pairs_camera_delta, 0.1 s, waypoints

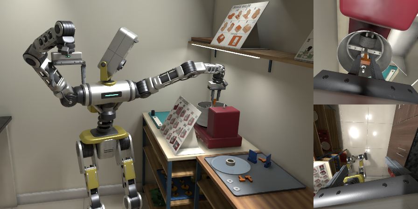R -358 -90 1139, -2 96 27, -89 11 -45, 110. L 395 -37 1901, -4 92 38, -98 4 -20, 27. Base. Camera 749, 2 -96 -27

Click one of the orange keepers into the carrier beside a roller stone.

R: position x=+1 y=+1 z=+0 | L: position x=-1 y=+30 z=+9 rotation rx=-2.8 ry=+0.3 rz=-0.4 grip=-9 | base forward=+0 left=+0 turn_left=+0.0
